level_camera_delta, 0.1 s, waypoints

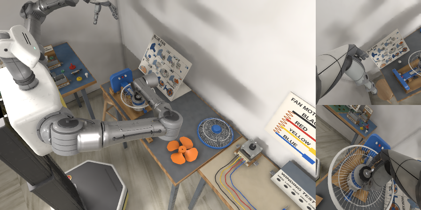R -106 1025 910, 2 100 -1, -62 2 78, 37, tips 13 15 134, 17 87 135, 7 48 67, -12 47 60. L -282 645 1142, 0 100 0, -83 0 -56, 104, tips 9 10 133, 25 -112 135, 7 -113 135, -11 -113 131. Base. Camera 1959, 1 77 63, 100 -1 0

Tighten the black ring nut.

R499498500500428501501t499500500i500499500m500500500r500500500 L500500500 B500500500
